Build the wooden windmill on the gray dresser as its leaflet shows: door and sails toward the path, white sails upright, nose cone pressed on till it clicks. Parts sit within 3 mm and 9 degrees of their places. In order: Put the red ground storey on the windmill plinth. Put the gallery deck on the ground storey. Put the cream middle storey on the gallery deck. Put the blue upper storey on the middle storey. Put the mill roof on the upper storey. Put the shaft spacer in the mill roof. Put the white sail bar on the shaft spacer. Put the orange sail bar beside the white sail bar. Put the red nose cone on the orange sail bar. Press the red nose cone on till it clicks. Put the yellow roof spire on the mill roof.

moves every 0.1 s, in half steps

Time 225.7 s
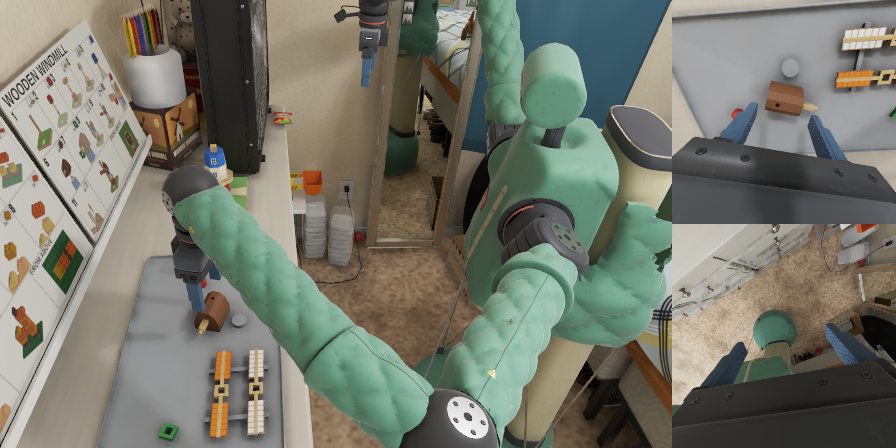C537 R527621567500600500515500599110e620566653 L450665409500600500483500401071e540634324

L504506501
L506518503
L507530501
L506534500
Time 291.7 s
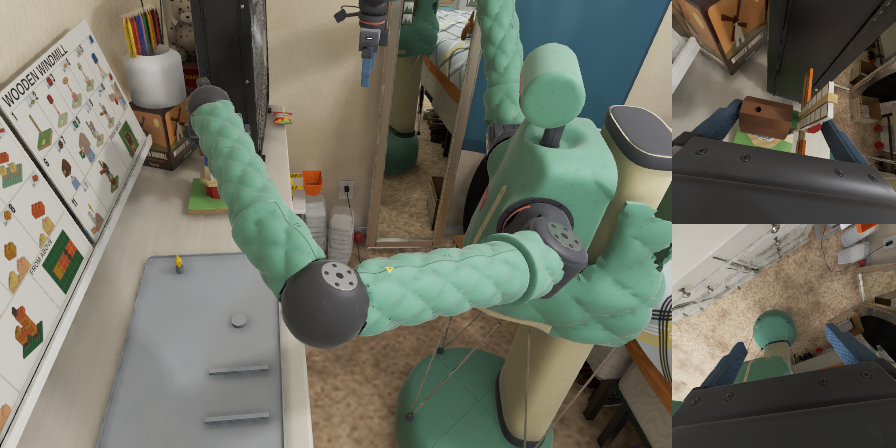C537 R527621568500600500515500599110e620567653 L439643512490571570599500514110e505621364

L508464466e510498487
L509452453499500501460
L514440442497506509460
L518440443495512514460
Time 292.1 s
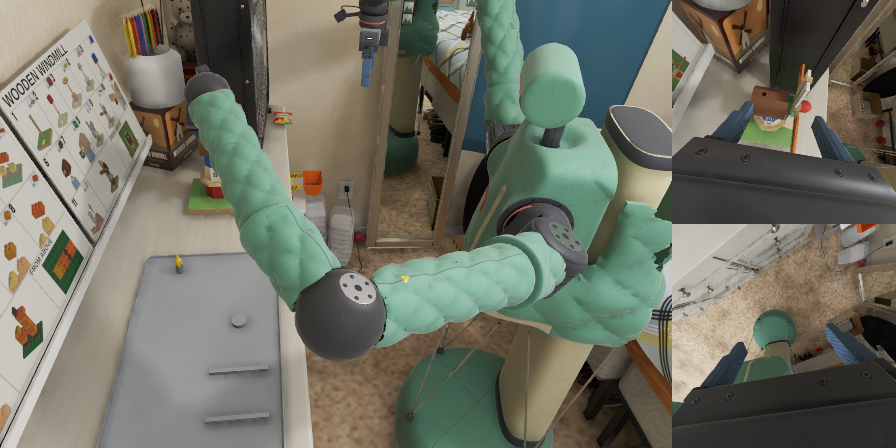C537 R527621568500600500515500599110e620567653 L441632501489571570599504511072e510619358

L520462461492516520460e514492485
L519480485489518526462
L520492497490520529500
L517496500490522529500
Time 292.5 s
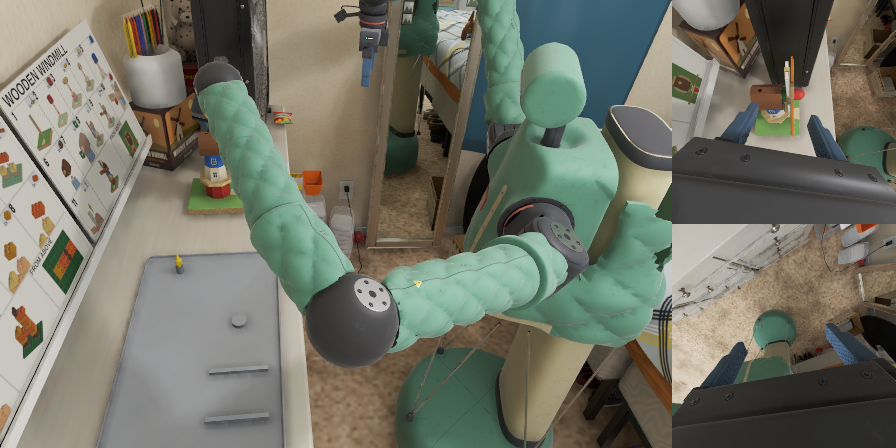C537 R527621568500600500515500599110e620566653 L445628497485573566597524496069e513618354

L518496498490522529500
L518494498490520529500
L518494498490520529500e503494500
L520494499490520529500
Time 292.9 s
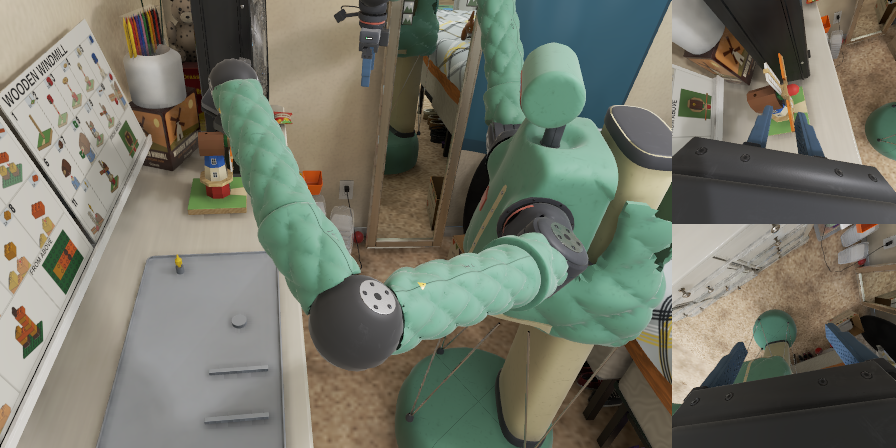C537 R527621567500600500515500599110e620566653 L448628497479575563588543478032e515617353

L520492499490520529500
L518494498488522530500
L517494497490522529500
L518494498490520529500
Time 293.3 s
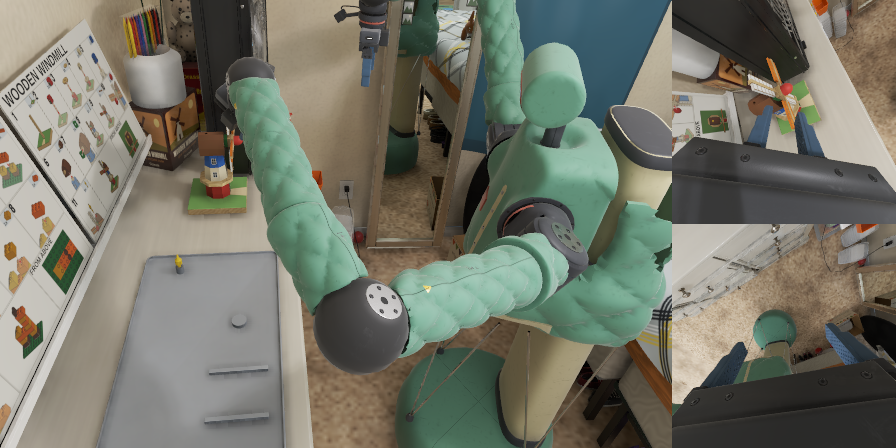C537 R527621568500600500515500599110e620566653 L452627497473574561573557463032e516617352

L517494500491520527500
L518494501490522529500e503498497
L518494498490520529500
L520492499490520529500
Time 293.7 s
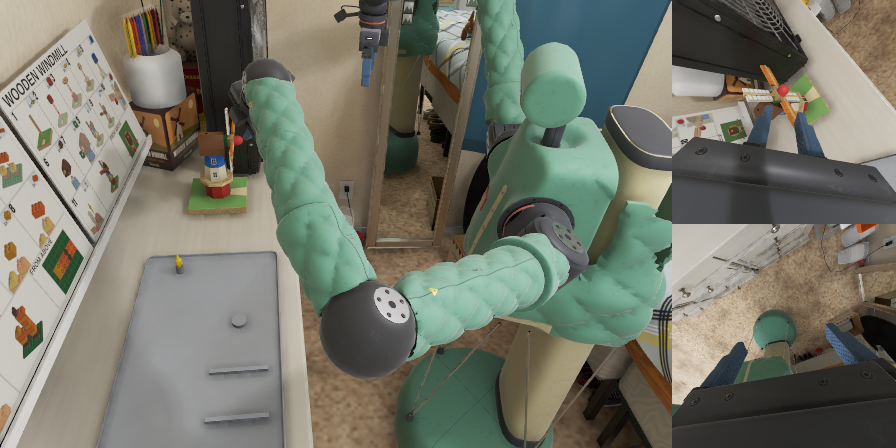C537 R527621567500600500515500599110e620566653 L455626497466572560550568446032e518616350

L518494501490520529500
L517496502490522529500
L511502505490520529500
L506512514491520527500
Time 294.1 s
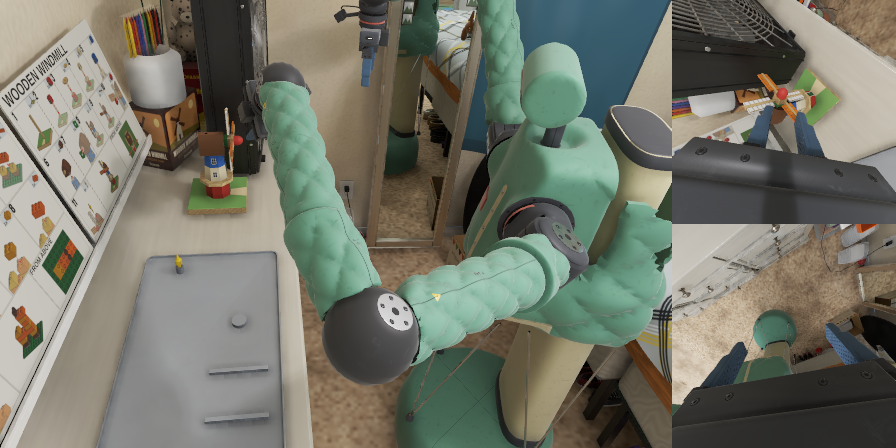C537 R527621567500600500515500599110e620566653 L458627498460569560525572435032e519617348

L495528531491518524500e481504520
L483540544493514519500
L476546549496508510500
L473546546499504504500
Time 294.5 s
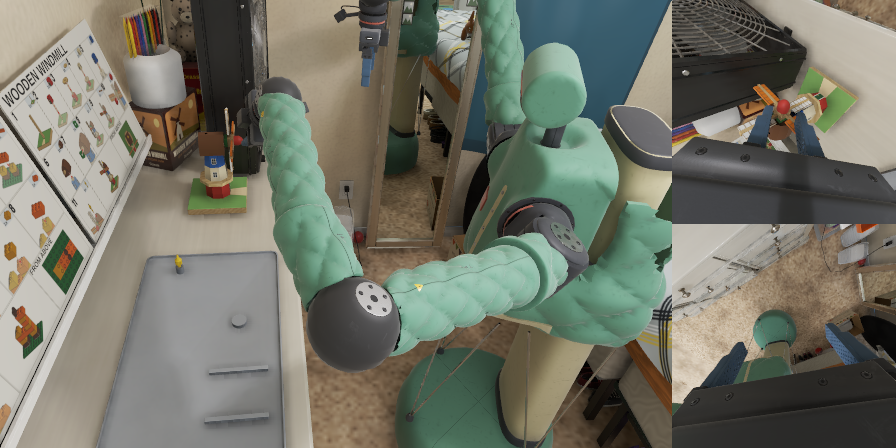C537 R527621568500600500515500599110e620566653 L453636507458567561510570430032e514619354

L477538536
L482528527
L489520517
L495512511e486504517
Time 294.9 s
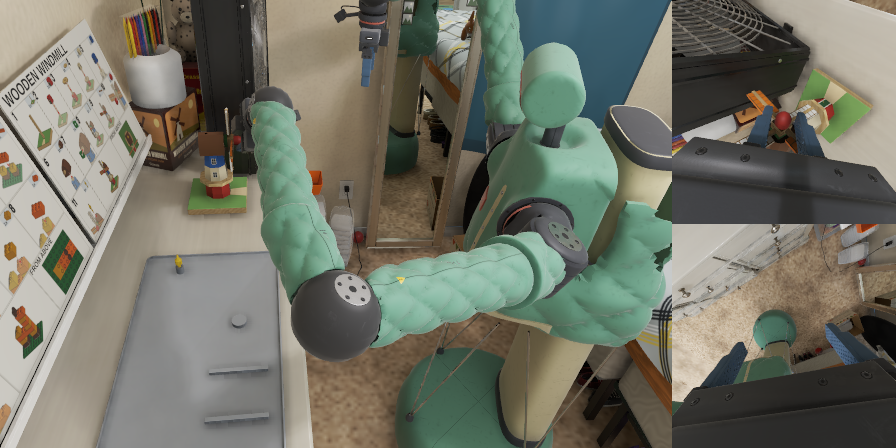C537 R527621568500600500515500599110e620566653 L449643513457567561510571430032e509621359

L497504506e492500512
hold
hold
L503496497500500500486
hold
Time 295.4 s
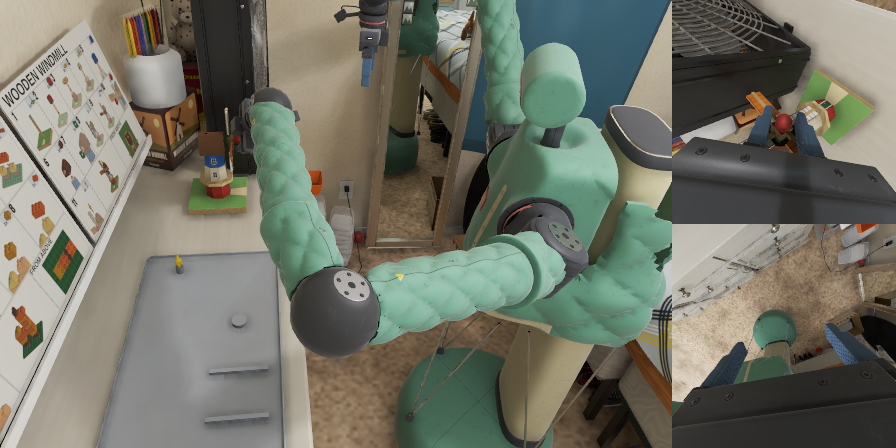C537 R527621568500600500515500599110e620566653 L449643514457567561510571430032e508620360

hold
hold
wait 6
L506496497
L508496497
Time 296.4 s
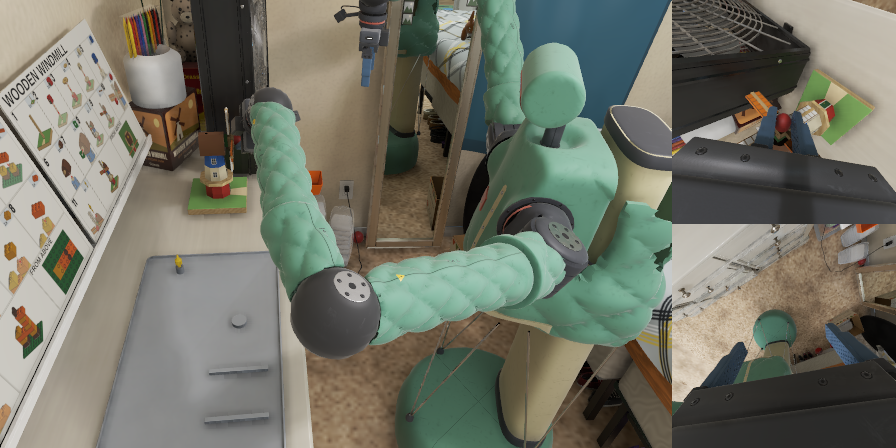C537 R527621568500600500515500599110e620566653 L449643513457567561510571430021e508620360

hold
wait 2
L501496499
L499496499500498500511
hold
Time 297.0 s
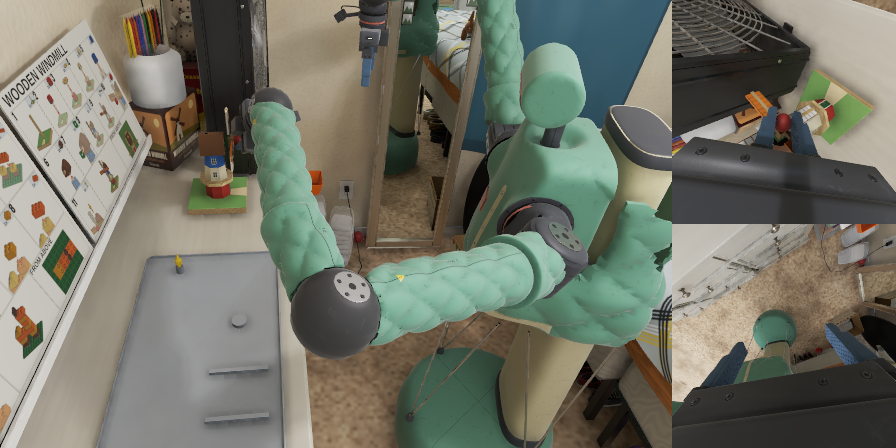C537 R527621568500600500515500599110e620566653 L449643513457567561510571430021e508620360

hold
hold
hold
hold
L507492493
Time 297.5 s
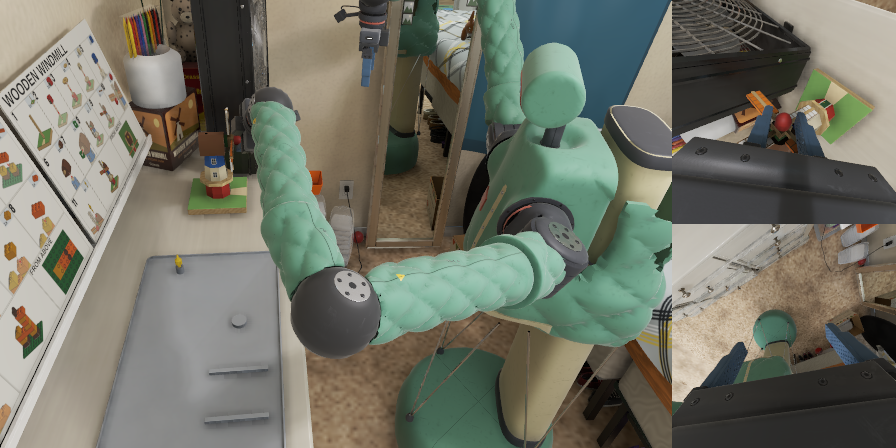C537 R527621568500600500515500599110e620566653 L449643513457567561510571430032e508620360

L512482484
L522468471
L530456460
L537444447e533494462
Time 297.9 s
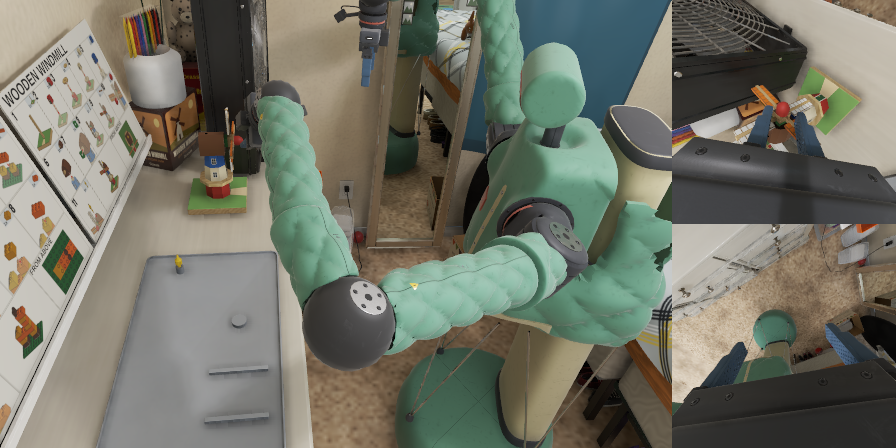C537 R527621568500600500515500599110e620566653 L454636506457567561510571430032e513619355

L538440434496502499496e540490458
L526452417490502493500e541496456
L507476408484502488500e533502465
L483508404477502484500e519508477
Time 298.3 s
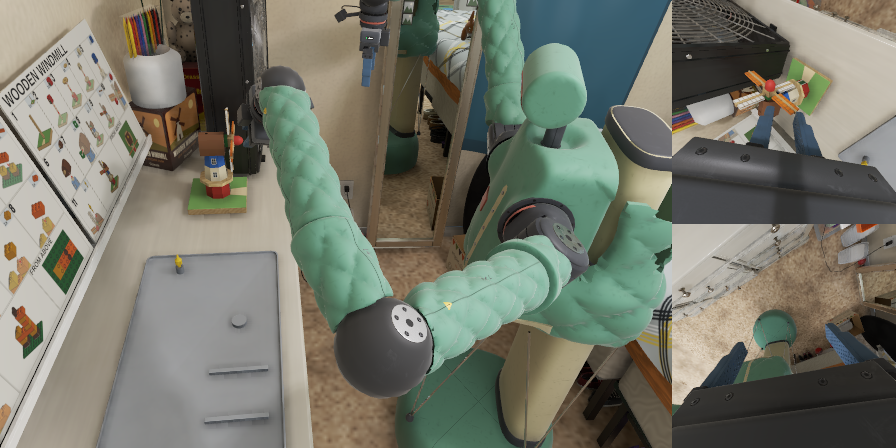C537 R527621567500600500515500599110e620567653 L458628488462574555513564424028e522618345

L463534410471502481500e503512491
L451550418470502480500e492512503
L448554421470500480500e488506510
L451552424468500481500e483504515
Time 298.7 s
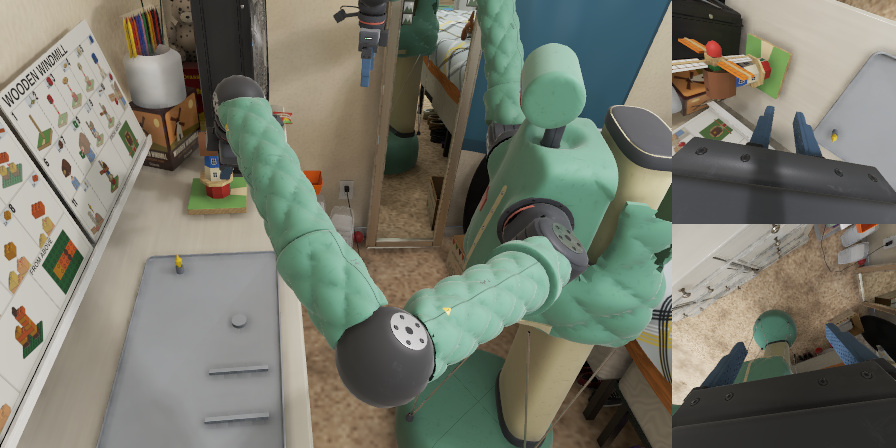C537 R527621567500600500515500599110e620566653 L447639470474589538520543412028e523620343

L452552422468502481500e478504520
L450554419470502480500e477504522
L451552424470502480500e474504525
L450554425468502481500e470504529
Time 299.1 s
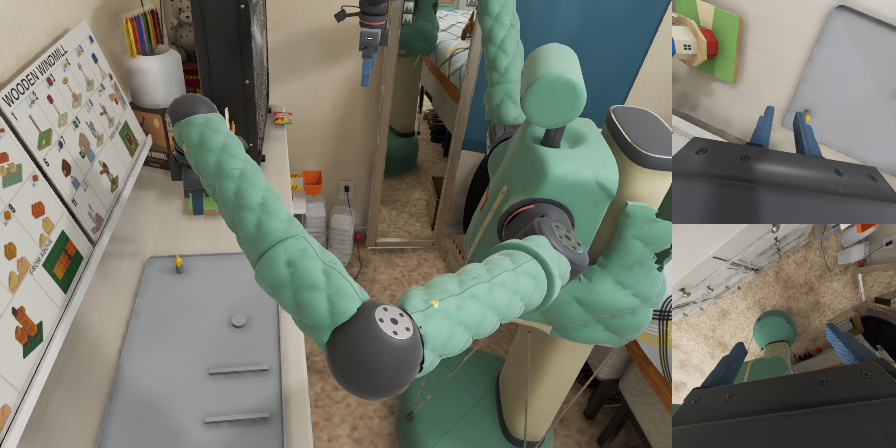C537 R527621567500600500515500599110e620566653 L436651452489598517523519405028e520620346

L453552428470500482500e471502531
L461550439476500485500
L472546457483502489500
L485536475489500495500
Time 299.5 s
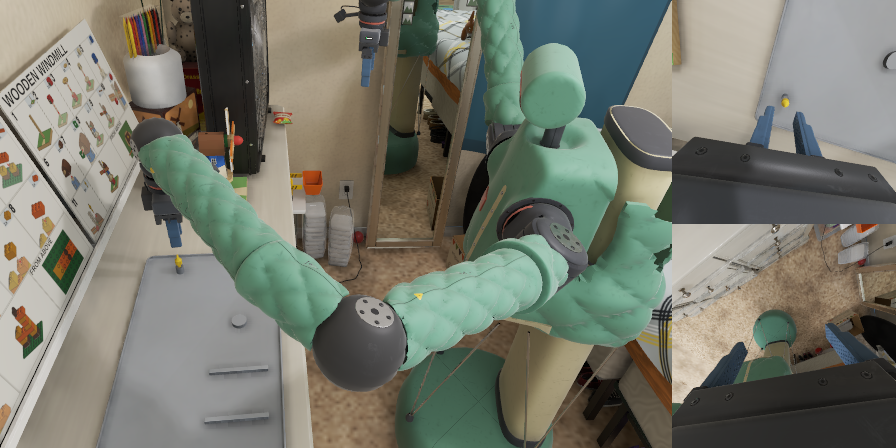C537 R527621567500600500515500599110e620567653 L428662440500600501523501403028e516622349

L495524490
L500510497
hold
hold
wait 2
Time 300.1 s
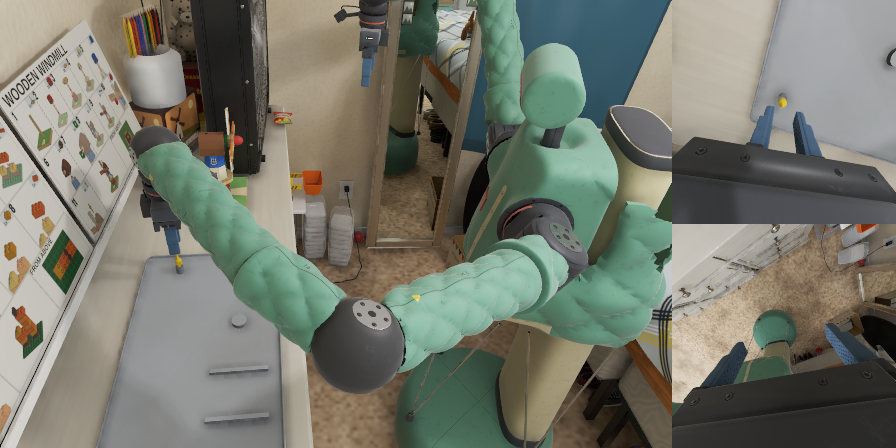C537 R527621567500600500515500599110e620567653 L427664440500600500524500403028e515623349

hold
L503498503
L502496504
hold
hold
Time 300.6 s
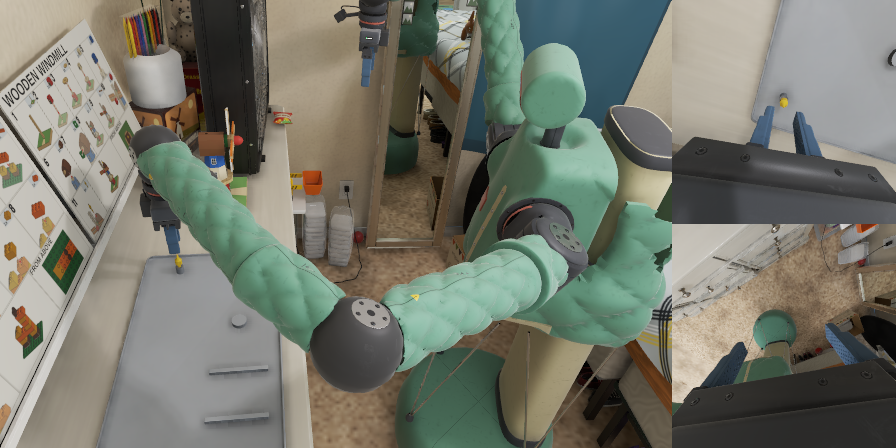C537 R527621567500600500515500599110e620567653 L427664440500600500524500403028e515623350

L503498500
hold
L504506501500502500500
L504514501
L503528503e490508507
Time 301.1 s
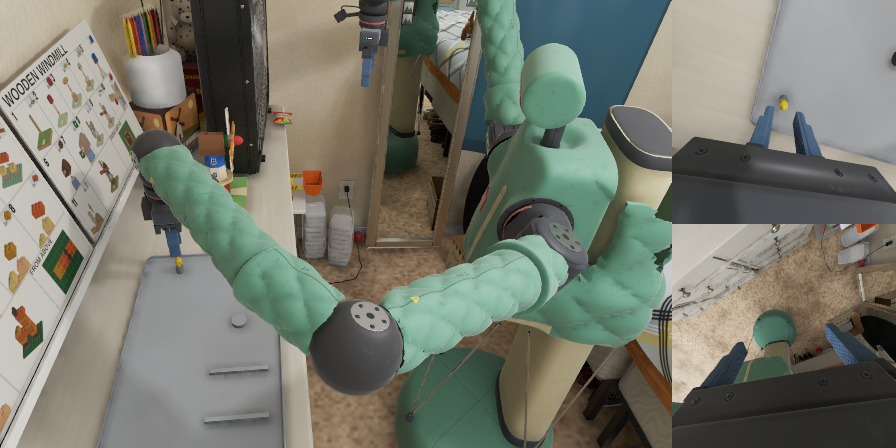C537 R527621567500600500515500599110e620567653 L427667440499600500523500403028e515624349

L503538503499500499500
L503538500
L503534500
L503522500
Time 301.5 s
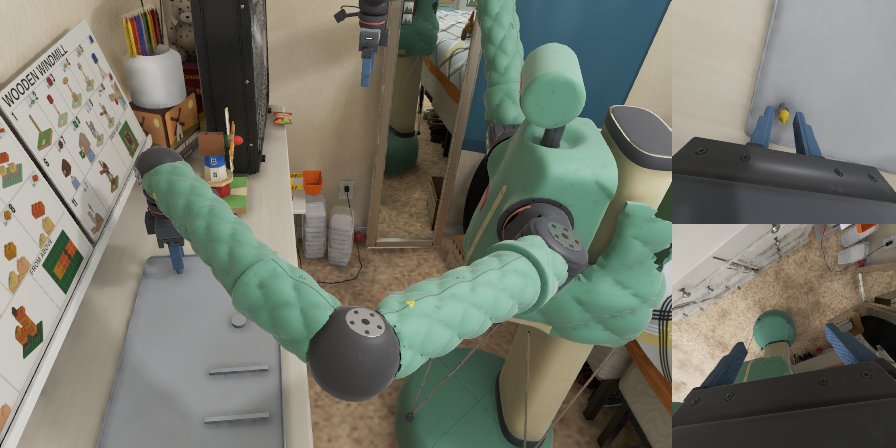C537 R527621567500600500515500599110e620566653 L427676440500600500523499403028e515627349

L503512500
L503504500
hold
hold
L501496501500502500479
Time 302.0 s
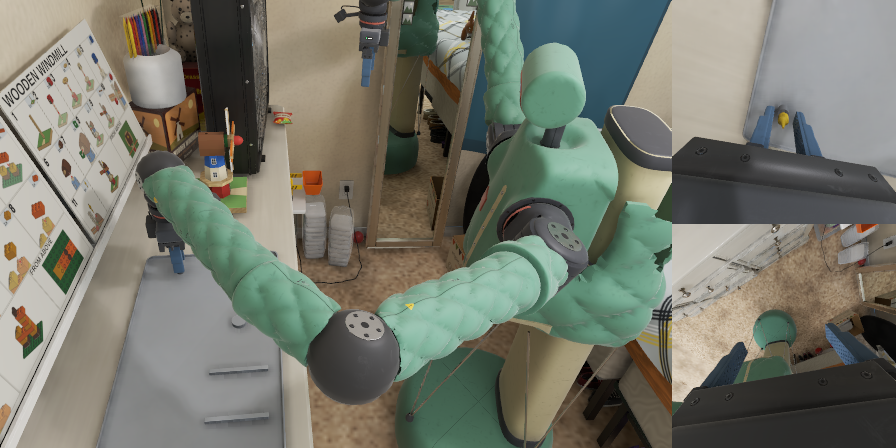C537 R527621567500600500515500599110e620566653 L427677440500600500523499403028e514628349

hold
hold
hold
hold
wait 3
